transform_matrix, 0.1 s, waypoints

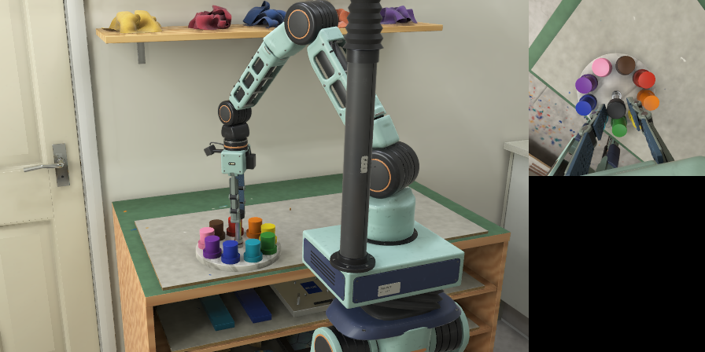R 439 208 992, -1 -1 -100, 85 -52 0, 46. Base. Camera -1020 667 1607, 89 -33 -32, -35 -94 0
matrix: 0.520 0.854 -0.008 0.439 0.854 -0.520 -0.011 0.208 -0.013 -0.001 -1.000 0.992; gripper: 0.046
base: 0.000 0.000 0.000

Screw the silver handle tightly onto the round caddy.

matrix: -0.101 0.995 -0.007 0.439 0.995 0.101 -0.001 0.208 0.000 -0.007 -1.000 0.992; gripper: 0.047
